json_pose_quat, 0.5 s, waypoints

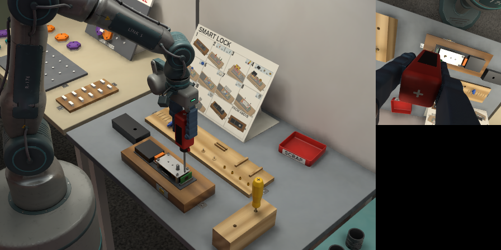R 368 -236 275, 0 0 -100, 19 98 0, 41. Camera -527 -959 1158, 63 49 -61, 61 -79 -1
{"arm": {"position": [0.368, -0.236, 0.275], "rotation": [0.000, 0.098, 0.995, 0.001], "gripper": 0.041}}

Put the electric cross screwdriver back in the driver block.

{"arm": {"position": [0.323, -0.426, 0.277], "rotation": [-0.002, 0.098, 0.995, -0.003], "gripper": 0.032}}
